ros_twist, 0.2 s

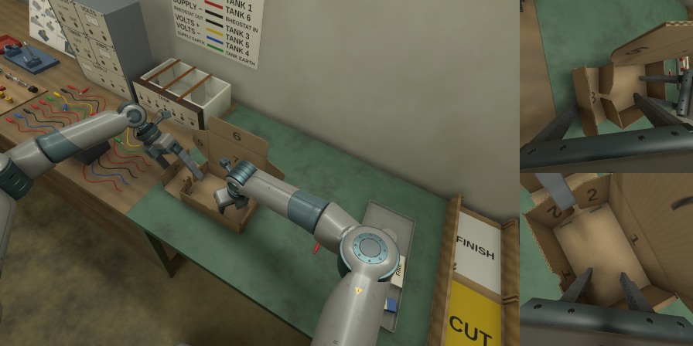R 664 63 877, 16 18 -97, 73 -68 -1, 66. L 690 248 921, 1 -57 -82, -10 -81 57, 128. Base. Camera 244 -118 1687, 59 14 -80, 36 -93 10

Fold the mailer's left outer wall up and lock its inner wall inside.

right_twist: {linear: {x: 0.000, y: 0.000, z: 0.000}, angular: {x: 0.00, y: 0.00, z: 0.00}}
right_gripper: {position: 0.066}
left_twist: {linear: {x: -0.009, y: -0.067, z: 0.085}, angular: {x: -0.03, y: 0.00, z: 0.01}}
left_gripper: {position: 0.128}
cmd_vel: {linear: {x: 0.000, y: 0.000}, angular: {z: 0.00}}
